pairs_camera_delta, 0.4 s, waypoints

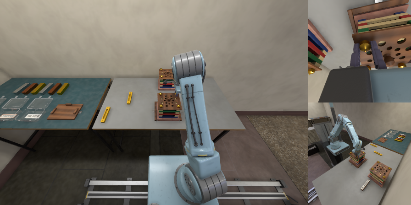R 172 -80 809, 0 67 75, 4 75 -66, 24. Base. Camera 713, 0 -66 -75

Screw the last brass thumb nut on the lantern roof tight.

position x=+10 y=+3 z=-3 rotation rx=-0.5 ry=+36.1 rz=+40.4 grip=-8 | base forward=+0 left=+0 turn_left=+0.0
